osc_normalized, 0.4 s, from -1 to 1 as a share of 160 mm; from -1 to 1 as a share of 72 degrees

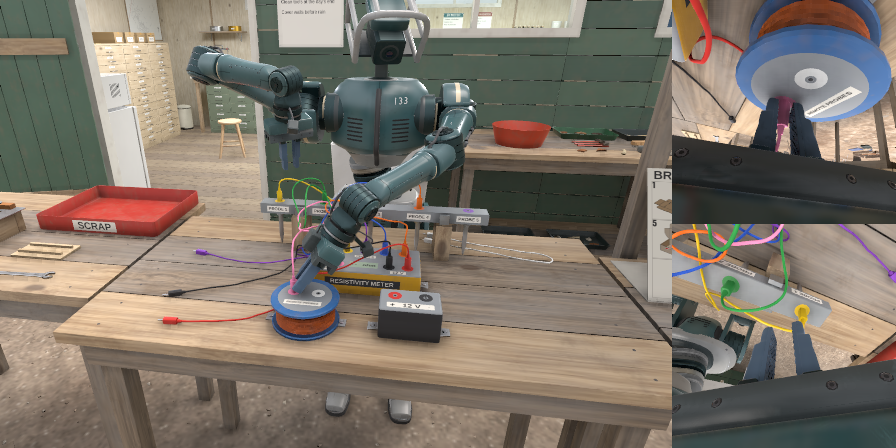R 317 -210 244, -20 -4 -98, 56 -82 -8, 19. L 623 -123 79, 15 -56 -81, 97 26 0, 14. Base. Camera 1358 61 539, -91 -13 -40, -15 99 0

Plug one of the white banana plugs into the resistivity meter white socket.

[0.000, 0.000, 0.000, 0.000, 0.000, 0.000, 0.65, 0.000, 0.000, 0.000, 0.000, 0.000, 0.000, 0.53, 0.000, 0.000, 0.000]
